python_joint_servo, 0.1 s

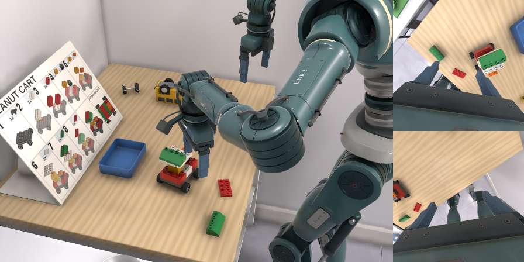R joints 121 -4 -134 107 -62 42 -94, 352 14 214, 0 0 -100, 0 -100 0, 110. L joints -38 75 17 126 67 -80 91, 280 393 153, 0 0 -100, 86 -51 0, 88. Torso joints 467. Base. Camera -220 1039 840, 49 -64 -59, -79 -61 1
right.servo_j([2.118, -0.078, -2.337, 1.872, -1.085, 0.726, -1.640])
right.gripper.move(0.110)
left.servo_j([-0.658, 1.310, 0.291, 2.203, 1.176, -1.395, 1.582])
left.gripper.move(0.088)
torso.move(0.467)
base.move(0.000, 0.000, 0.000)

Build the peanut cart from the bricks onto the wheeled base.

left.servo_j([-0.797, 1.211, 0.418, 2.237, 1.117, -1.421, 1.365])
